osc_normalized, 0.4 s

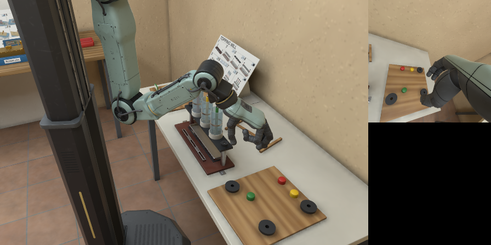R 454 -159 298, 0 0 -100, 97 -22 0, 59, tips 19 17 148, 31 95 150, 8 95 150, -13 48 79. Base. Camera 232 -888 898, 3 82 -58, 100 -5 -2

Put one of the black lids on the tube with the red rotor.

[0.214, -0.039, -0.136, 0.001, 0.001, -0.037, -0.11, 0.006, -0.017, 0.000, 0.000, 0.011, 0.000, 0.000, 0.012, 0.000, 0.000, 0.000, 0.000, 0.000, 0.000, 0.000]
